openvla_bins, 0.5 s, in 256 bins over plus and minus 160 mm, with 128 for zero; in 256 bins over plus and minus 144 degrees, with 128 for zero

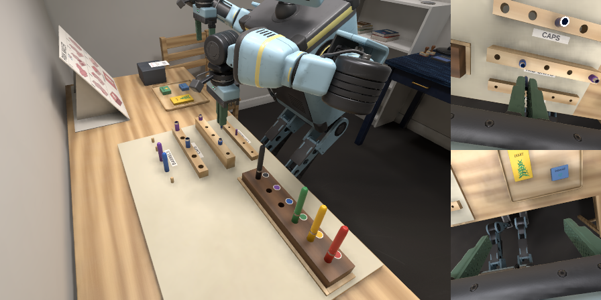R -79 -428 985, -2 78 63, -47 -56 68, 110. L -11 -89 742, -2 77 64, -45 -58 68, 5. Base. Camera 534, 2 -78 -63

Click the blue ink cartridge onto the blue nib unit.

128 128 128 128 128 128 255 126 136 126 128 128 128 0 128 128 128
